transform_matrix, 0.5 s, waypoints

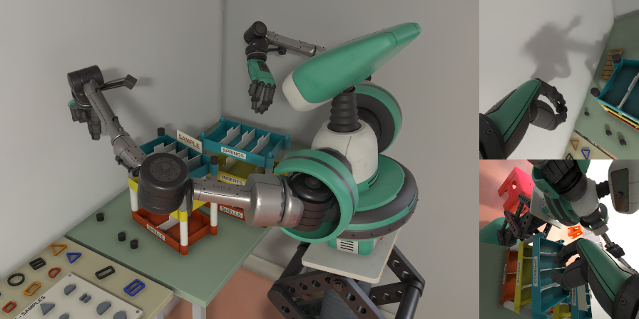R 369 -196 315, 13 29 -95, -83 55 5, 16, tips 15 31 124, 24 63 126, 6 62 126, -10 41 66, -22 39 60. L 656 179 324, 0 0 -100, -76 65 0, 13, tips 15 -33 124, 24 -60 126, 6 -62 125, -10 -42 56, -22 -42 51. Base. Camera -197 1023 978, 38 -75 -53, -88 -47 3
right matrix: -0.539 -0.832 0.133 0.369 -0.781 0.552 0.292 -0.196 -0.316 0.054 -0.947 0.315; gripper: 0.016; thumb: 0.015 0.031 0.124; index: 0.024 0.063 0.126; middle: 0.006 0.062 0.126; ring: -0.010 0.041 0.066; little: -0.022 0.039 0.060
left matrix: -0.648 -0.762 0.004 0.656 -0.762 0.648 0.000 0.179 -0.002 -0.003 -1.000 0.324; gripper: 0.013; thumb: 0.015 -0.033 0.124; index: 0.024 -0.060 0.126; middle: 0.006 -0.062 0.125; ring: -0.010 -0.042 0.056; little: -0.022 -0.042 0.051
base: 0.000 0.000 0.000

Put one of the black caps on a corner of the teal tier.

right matrix: -0.539 -0.832 0.134 0.369 -0.781 0.553 0.292 -0.196 -0.317 0.053 -0.947 0.315; little: -0.021 0.039 0.060
left matrix: -0.648 -0.762 0.001 0.540 -0.762 0.648 -0.002 0.017 0.001 -0.002 -1.000 0.330; gripper: 0.000; thumb: 0.016 -0.046 0.119; index: 0.022 -0.053 0.123; middle: 0.006 -0.056 0.123; ring: -0.011 -0.042 0.056; little: -0.021 -0.042 0.051
